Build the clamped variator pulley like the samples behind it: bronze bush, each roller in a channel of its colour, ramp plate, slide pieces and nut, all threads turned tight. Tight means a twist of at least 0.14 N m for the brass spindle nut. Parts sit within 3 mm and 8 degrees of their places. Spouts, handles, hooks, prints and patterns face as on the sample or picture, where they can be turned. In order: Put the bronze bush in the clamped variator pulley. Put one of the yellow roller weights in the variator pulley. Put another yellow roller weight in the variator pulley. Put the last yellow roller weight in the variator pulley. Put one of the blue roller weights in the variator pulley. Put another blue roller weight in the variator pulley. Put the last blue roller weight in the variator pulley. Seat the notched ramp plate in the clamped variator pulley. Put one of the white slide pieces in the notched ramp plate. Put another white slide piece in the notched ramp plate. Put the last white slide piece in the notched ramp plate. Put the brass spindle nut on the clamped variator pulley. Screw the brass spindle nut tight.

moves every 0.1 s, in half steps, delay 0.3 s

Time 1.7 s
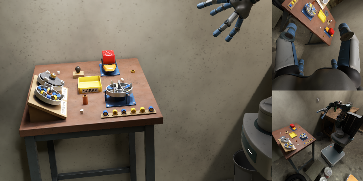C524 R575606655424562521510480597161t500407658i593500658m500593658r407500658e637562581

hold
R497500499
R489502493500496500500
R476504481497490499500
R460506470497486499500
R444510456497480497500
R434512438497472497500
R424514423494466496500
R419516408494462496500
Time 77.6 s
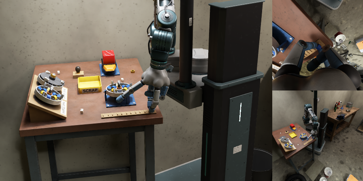C524 R508673606483598497515500401012t500485658i477500599m500516658r374500636e525569668

Rt500504498m500491497
Rt500506497m500491496
Rt500507497m500491495
hold
hold
R500490500
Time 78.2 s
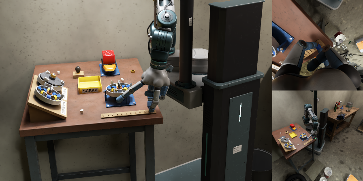C524 R508673606483598497515500401010t500485658i477500599m500514658r374500636e525569668

R499480503500498500500
R491474510497488499500
R481474517493476498500
R471474525490462497500
R466474529489452498500
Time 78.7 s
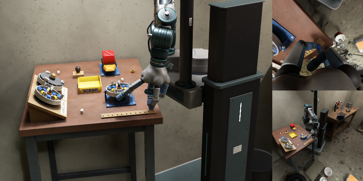C524 R508669607483599496518499402010t500486658i477500599m500514658r374500636e525568671

R462476530490446501500
R463478532491442505500
R465480532494440508500
R464482530497438510500
R463484528501438510500
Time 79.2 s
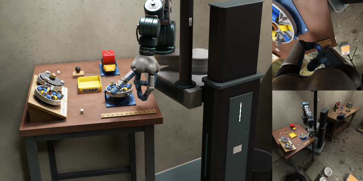C524 R499663614488597481559491420010t500486658i477500599m500514658r374500636e523565688

R463484528501438510500
R462484530503440509500
R461486533503440508500
R460488531502442506500
R458492532503446501500
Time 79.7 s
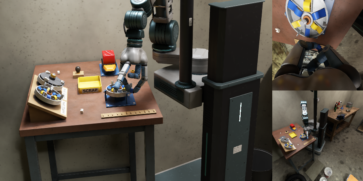C524 R490659621492596475592497460010t500486658i477500599m500514658r374500636e522564696

R461500529500456500500
R468508524499468498500
R484514514499480498500
R493518505
R500512500500498500500
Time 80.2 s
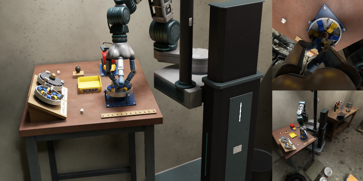C524 R479657630503597475600500509010t500486658i477500599m500514658r374500636e517565699

hold
hold
R500500500
hold
R500502500499500503500
R500506500
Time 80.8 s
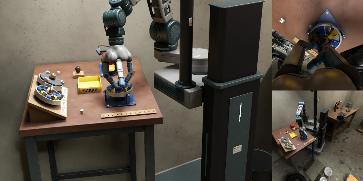C524 R478660630504597475599499513010t500486658i477500599m500514658r374500636e515566698

R500510500
R500510500500498500500
R500508500
R500506500
hold
hold
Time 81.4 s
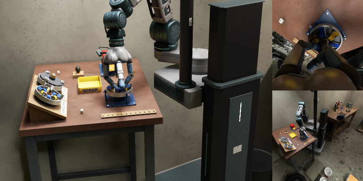C524 R478662630503597474599500514010t500486658i477500599m500514658r374500636e515566697

hold
Rt500491498m500506500
hold
Rt500491498m500506500
R501500502t500488500m500506500
